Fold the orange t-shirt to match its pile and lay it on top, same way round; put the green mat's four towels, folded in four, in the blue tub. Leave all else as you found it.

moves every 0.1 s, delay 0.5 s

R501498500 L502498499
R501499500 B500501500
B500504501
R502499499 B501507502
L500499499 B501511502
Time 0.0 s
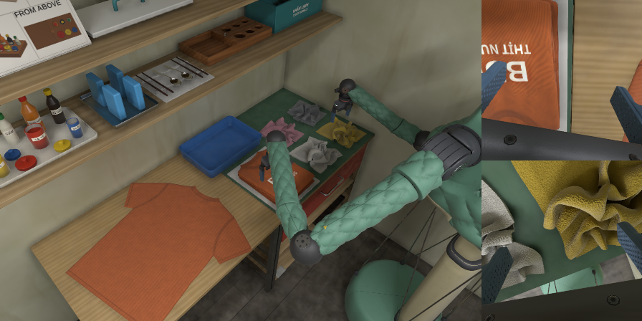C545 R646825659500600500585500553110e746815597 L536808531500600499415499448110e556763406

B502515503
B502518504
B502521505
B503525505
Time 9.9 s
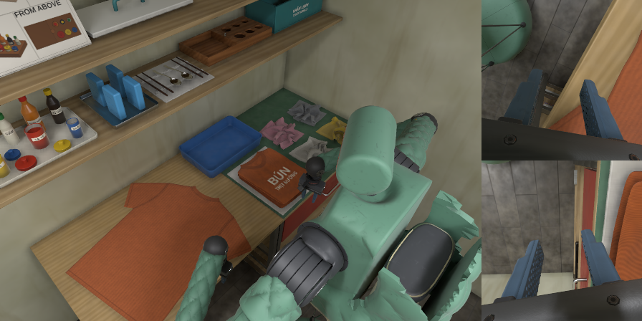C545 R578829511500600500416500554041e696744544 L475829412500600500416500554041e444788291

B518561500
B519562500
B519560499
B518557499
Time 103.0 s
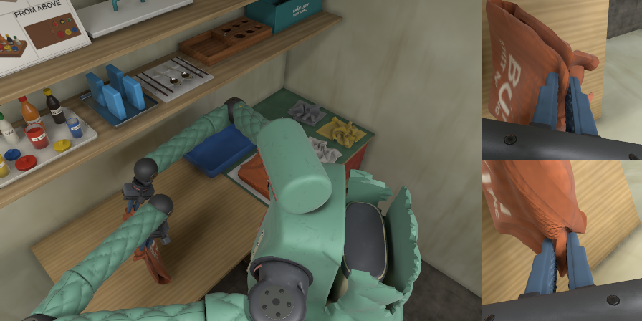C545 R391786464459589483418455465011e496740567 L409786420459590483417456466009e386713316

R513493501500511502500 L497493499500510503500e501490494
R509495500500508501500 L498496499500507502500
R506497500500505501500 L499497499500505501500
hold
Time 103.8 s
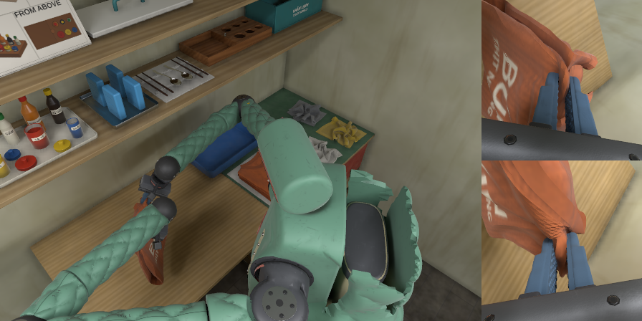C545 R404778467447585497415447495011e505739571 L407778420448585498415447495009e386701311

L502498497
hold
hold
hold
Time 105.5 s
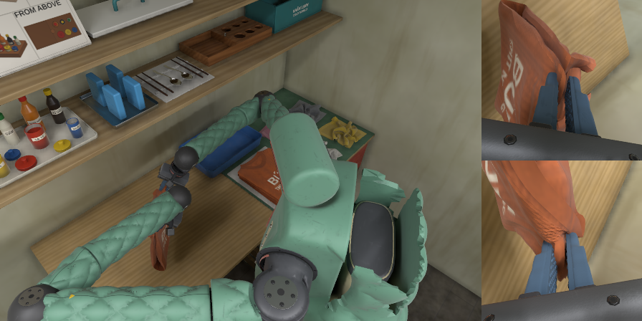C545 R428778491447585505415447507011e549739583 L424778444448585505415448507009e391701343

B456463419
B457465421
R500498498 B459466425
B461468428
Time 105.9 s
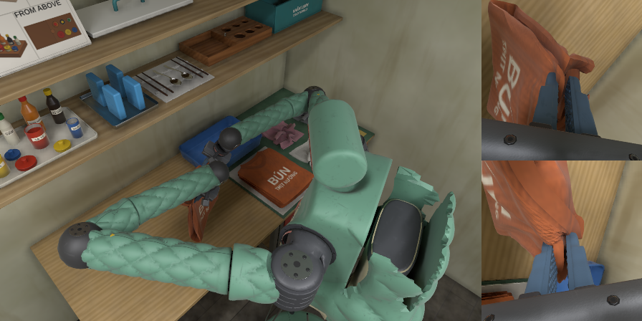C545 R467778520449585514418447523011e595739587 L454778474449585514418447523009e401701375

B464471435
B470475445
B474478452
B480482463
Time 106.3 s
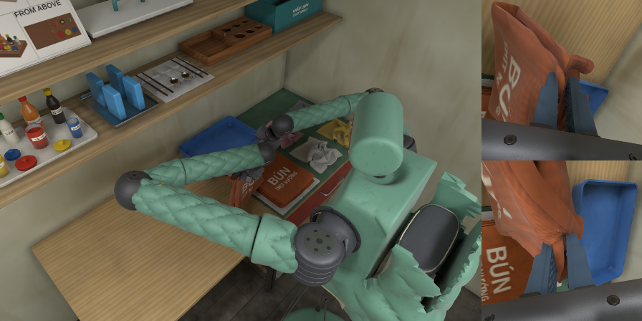C545 R523778546453585525426447541011e663739581 L500778504454585526426447541009e425701420

B486487474
B492493485
hold
hold
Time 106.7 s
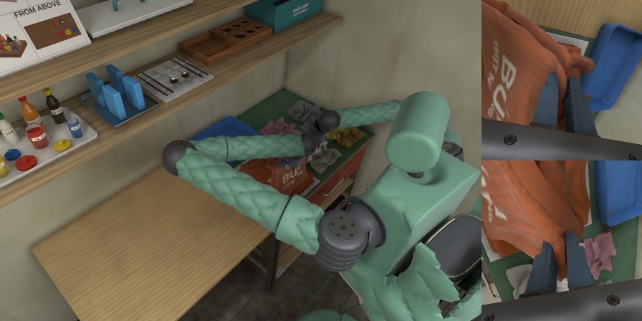C545 R573778556459585534435447555011e716740564 L543778519460585534435447555009e452701451

hold
hold
hold
R503498498 L503498498
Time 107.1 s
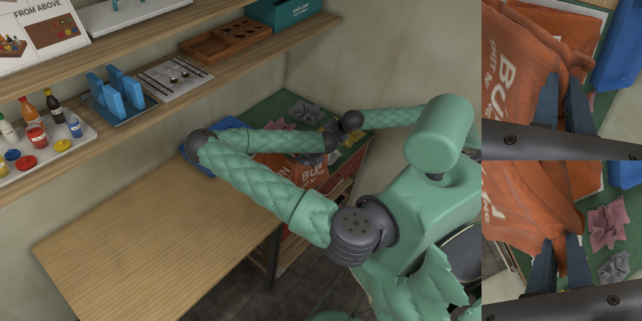C545 R596778558462585537440447560011e739740553 L562778524463585538440447560009e466701464

hold
hold
hold
hold
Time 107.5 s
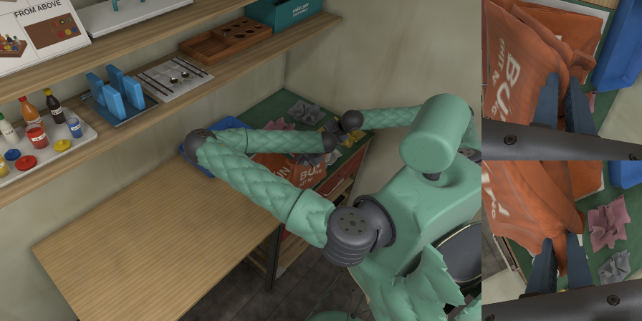C545 R594778558463585537440447560011e740740553 L561778524463585538440448560009e467701464

hold
hold
hold
hold
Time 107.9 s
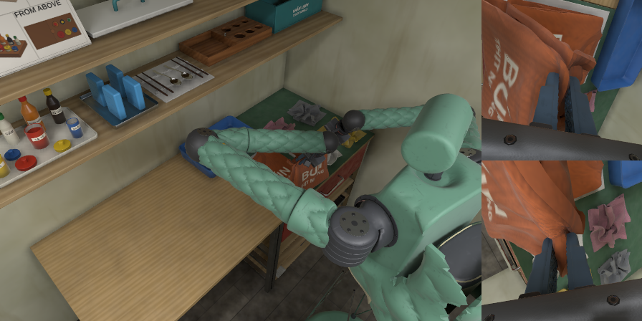C545 R595778557462585537440447560011e740740553 L562778524463585538440447560009e467701464

hold
hold
hold
hold
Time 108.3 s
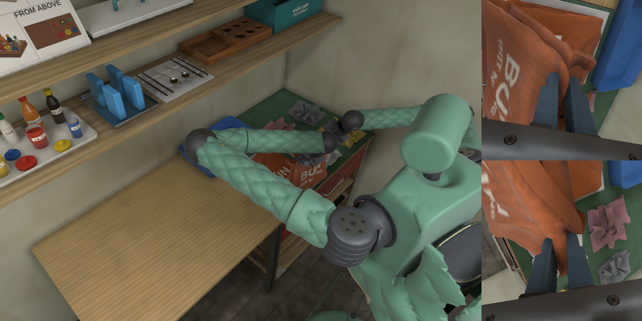C545 R595778557463585537440447560011e740740553 L561778524463585538440447560009e467701464

hold
hold
hold
hold
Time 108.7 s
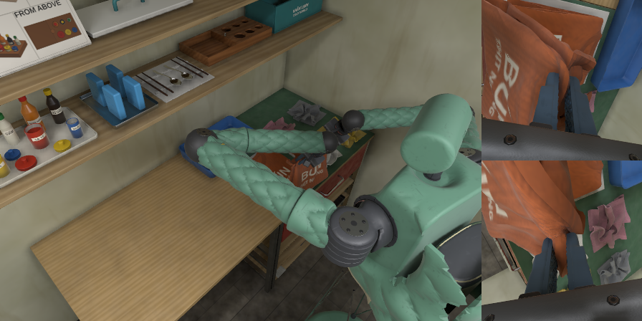C545 R595778557462585537440447560011e740740553 L562778524463585538440447560009e467701464

hold
hold
hold
hold
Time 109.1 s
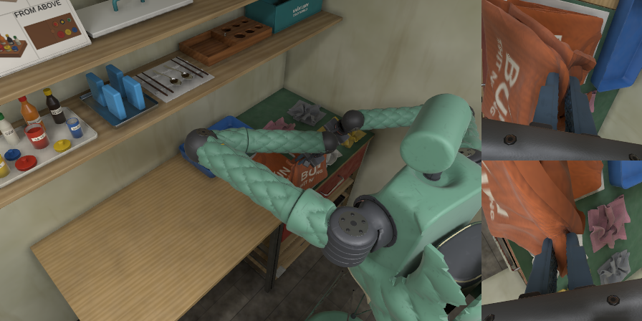C545 R595778557462585537440447560011e740740553 L562778524463585538440447560009e467701464

hold
hold
hold
hold
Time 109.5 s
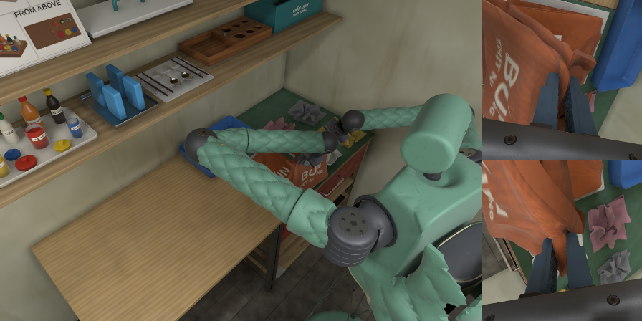C545 R595778557462585537440447560011e740740553 L562778524463585538440447560009e467701464

hold
hold
hold
hold
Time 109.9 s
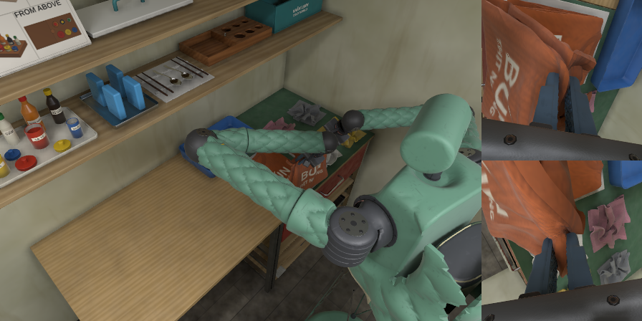C545 R595778557462585537440447560011e740740553 L562778524463585538440447560009e467701464

hold
R499499499 L499499499
R498501499 L499500501500500501500
R496503501 L497502502
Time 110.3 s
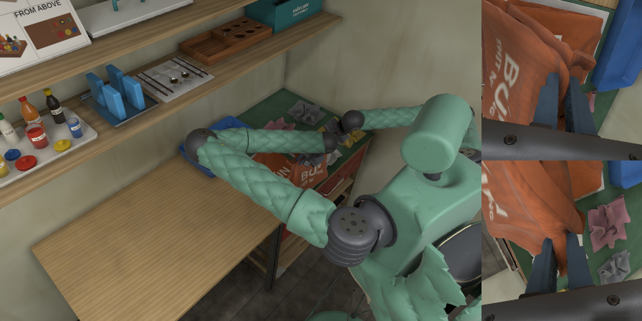C545 R595778557462585537440447560011e740740553 L562778524463585538440447560009e467701464

R495504503 L496505503
R494507504 L494507505
R492509506 L493509506
R490511508 L491512508
R489513510 L489514509
R487516512 L487516511
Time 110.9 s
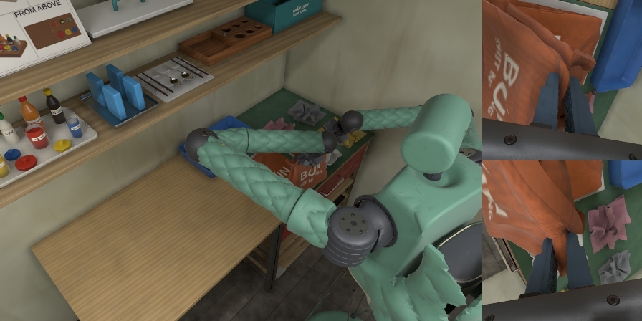C545 R594780559463585537440447560011e739741554 L561780525462585537440447560009e467702464

R485518513 L486518513
R484520514 L484520514e499509498
R484520514 L483521515
R483520514 L483520514
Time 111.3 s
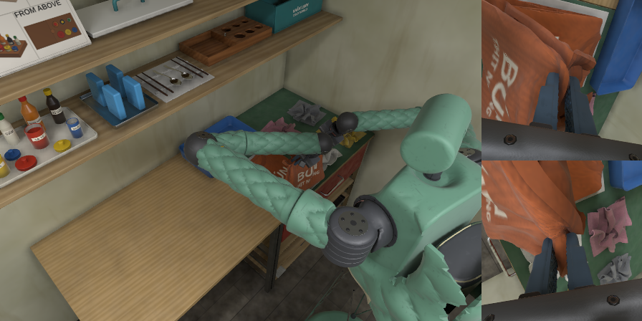C545 R590785563463585537440447560011e735744554 L557785530462585537440447560009e466705463

R482521515 L483522514
R482520515 L483521515
R483521515 L482521516
R483522515 L483521516e501510501
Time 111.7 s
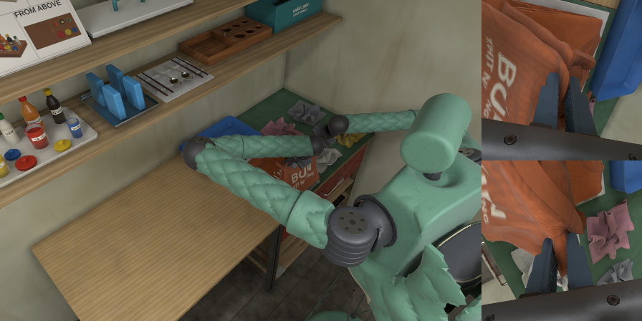C545 R583794570463585537440447560011e730748555 L550794537462585537440447560009e464709462

R483523515500500500500e478511504 L482522515500500499500
R482522515499500499500 L483522515499500499500
R482521516498500498500 L482523515498500498500
R483523514497500497500 L483524515498500497500
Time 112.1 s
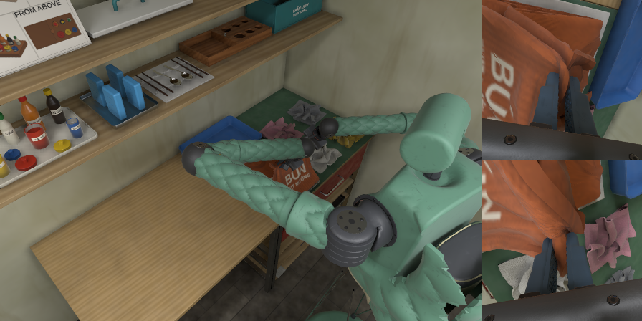C545 R576804577463585537440447560011e722754556 L543804544462585537440447560009e464714460

R483522515497501497500 L483523515498500497500
R483521514497501497500 L483521514497500497500
R483521514497500496500 L484521514496500496500e505512504
R485520514496500495500 L484520514495500495500e505511504
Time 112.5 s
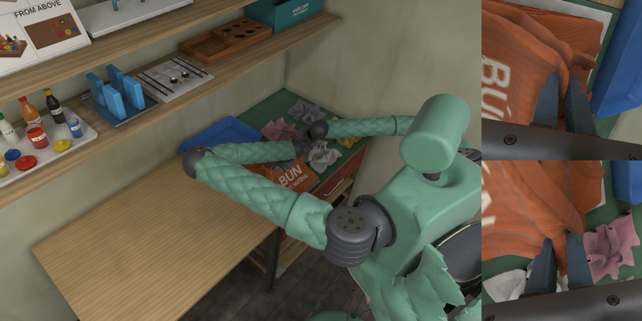C545 R569814584463586536439449561011e716757558 L536813550463586536439449561009e464717460

R485520513494500494500 L485521514494501494500e506513505
R485520512493500493500 L485521513494501493500e506516504
R485519512493501493500 L486519512494500492500e507516505
R487517511493501492500 L487517511493500492500e509516507
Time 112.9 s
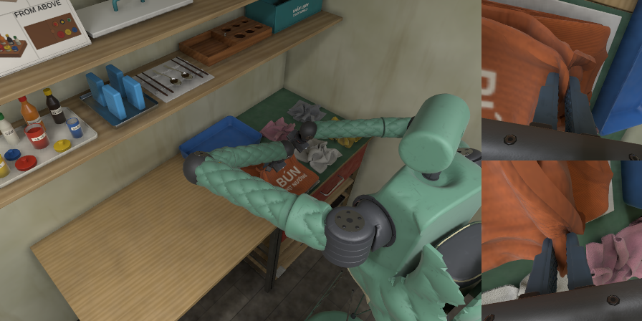C545 R561825592469590531436456563011e703761559 L528825558468590531436456563009e464724460

R489515509493500492500 L489516509493500492500e509515507
R491512507493500493500 L492512507493500493500
R492510506494500493500 L493510506494500493500
R494507505495500494500 L494508504495500494500
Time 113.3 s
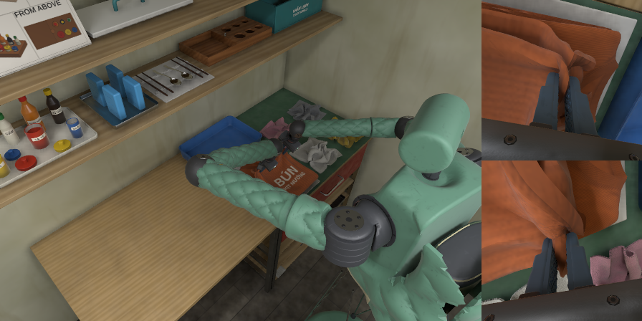C545 R555834597476594523433467566011e694762560 L522834564476594523433467567009e465727460

R496505503496500495500 L495507502496500495500
R497504501497500497500 L497503502497500497500
R499502501498500498500 L499501501
R500500500 L500500500499500499500
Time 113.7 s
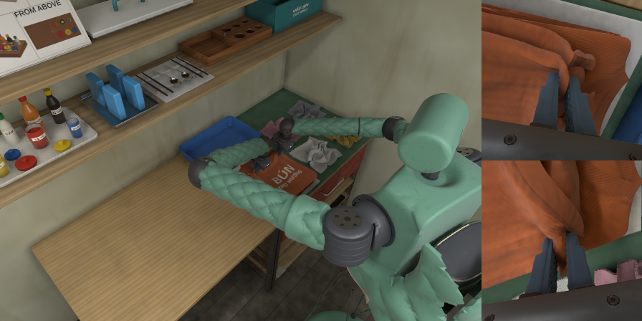C545 R550842602488599511430484570011e678763561 L517841569488599511430484570008e468733462

L500500499
hold
hold
hold
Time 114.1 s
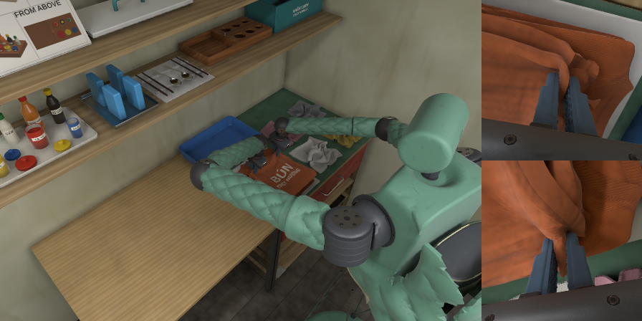C545 R549844603493600507430490570011e673764561 L516844570493600507429490570008e469735462

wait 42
R500502499499500497500 L500501499499501499500
R499504499497500495500 L499504499497501497500
R498505499496500495500 L498505499496500496500
R500505500496501496500 L498505499496500496500
R500503500 L499504499
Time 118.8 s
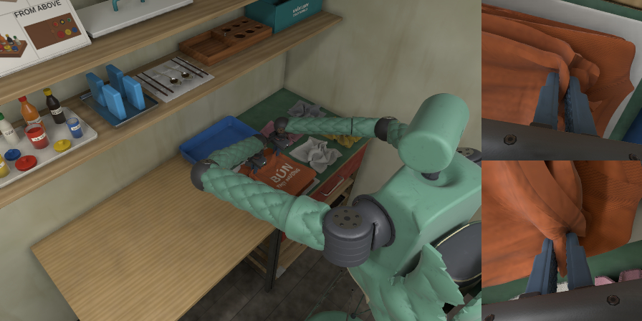C545 R549844604493600506429491570011e672764561 L516844570494600506429491570008e469735463

hold
R501501500500500499500
hold
hold
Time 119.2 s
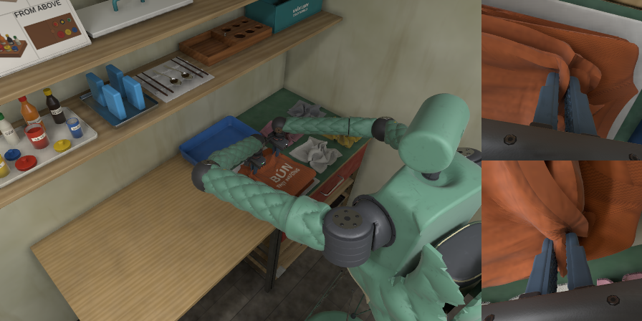C545 R548846604498600501429498570011e666764561 L516845571498600502429497571008e470738463

hold
L499501498
R502500499 L499500498
R502499499 L499500498
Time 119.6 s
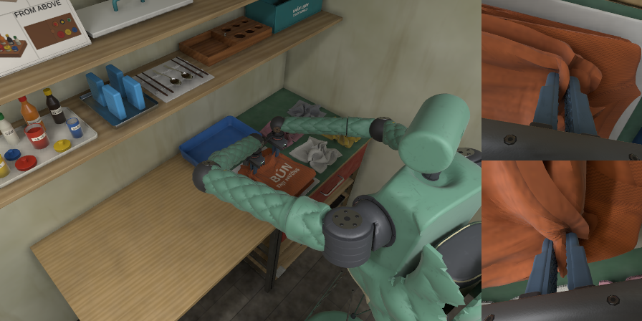C545 R548846604500600500429500571011e665764561 L516845571499600501430499571008e471738463

hold
L499500498
R501499500500500499510 L499499498499500500512
R500499501500500499509 L498499500
R498499502500500500519 L496500502500499500521
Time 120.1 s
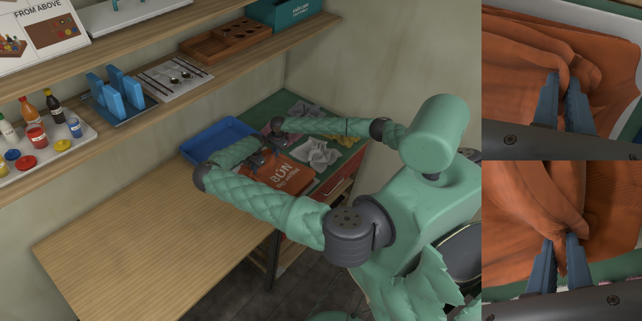C545 R548846604500600500429500571011e665764561 L516845571500600501430499571008e471738463

R497499503 L496499503
R496498503501500500518 L496498502500500500509
R496498503 L496499502
R496498503500500500527 L496499503500500501510
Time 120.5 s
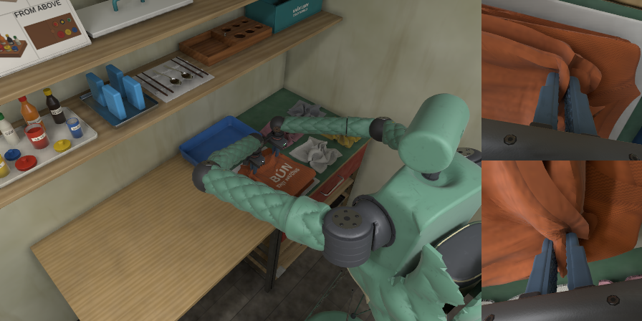C545 R548846604500600500429500571011e665764561 L515845571500600500430500571020e471738463

R496498503 L496499503
R496499503500500500526 L496499503500500500509
R496499502 L496499503
R496499503501500500509 L497498503501500500509
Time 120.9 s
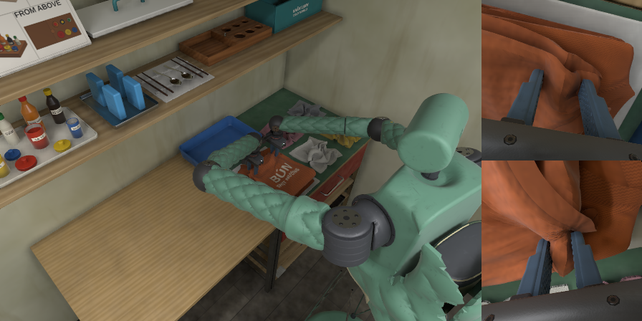C545 R547846605500600500429500571021e664763561 L514845572500600500429500571038e471738464

R497499503 L497499502
R497499502500500500509 L497499502500500500510
R496499502 L497499503
R496500503500500500510 L497499503500500500509
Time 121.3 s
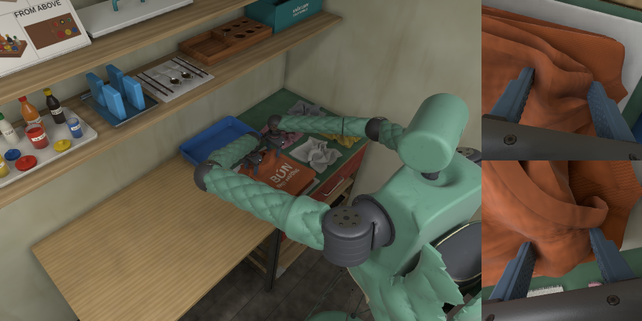C545 R545846607501600500429501571057e660763560 L512846574500600500429500571057e472739465

R496500503 L496500503
R497500502 L496499503
R498499501 L498499501
R500499500
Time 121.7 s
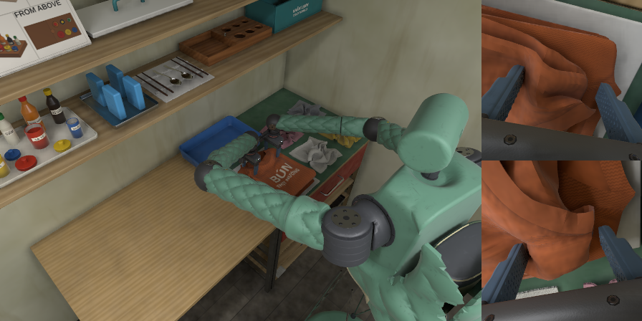C545 R543846609501600500429501571075e658763560 L510846576500600500429500571076e473739465

hold
hold
hold
hold
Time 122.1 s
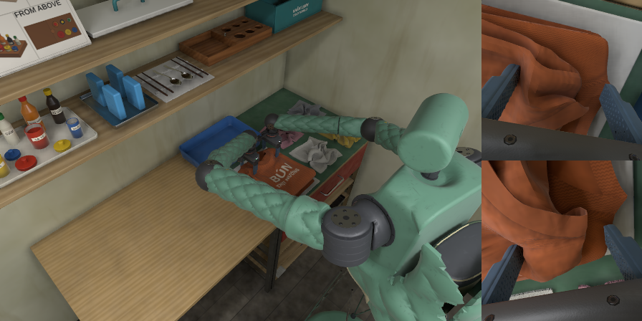C545 R542847611501600500429501571085e655763560 L509846577500600500429500571085e473740466

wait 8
R500492499 L500493499
R501486500 L499487499
R502481502 L498482498
R504480504 L496481495
R508482511 L489483491
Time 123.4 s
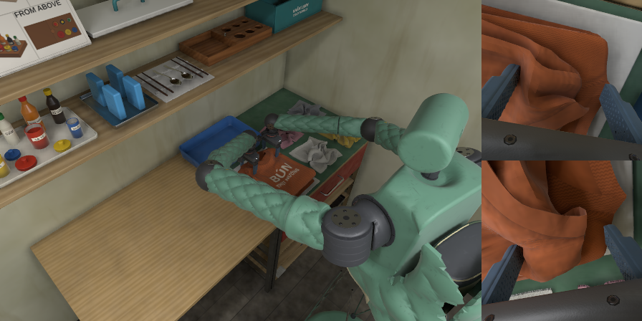C545 R542847611501600500429501571085e655763560 L509846577500600500429500571085e473740466

R512486518 L482487487e494496494
R513492520 L480493487
R511495518 L481496488
R507498510 L490498492
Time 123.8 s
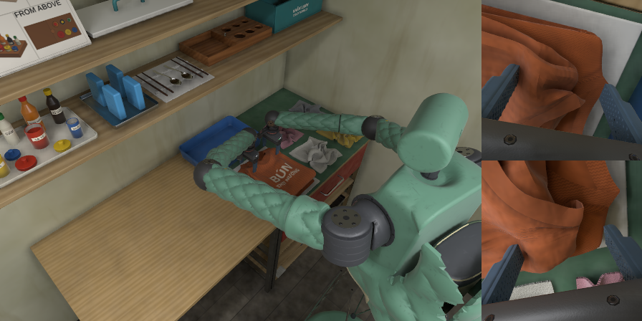C545 R542840612501600500429501571085e657761561 L507840577500600500429500571085e471737464

R503498503
hold
L500498499
hold
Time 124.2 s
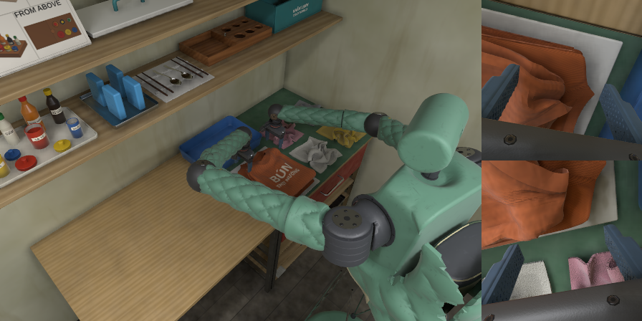C545 R547837620501600500429501571085e659758562 L499837572500600500429500571085e465734458

hold
R501498499 L501498500
R502498499 L502498500
L502498500
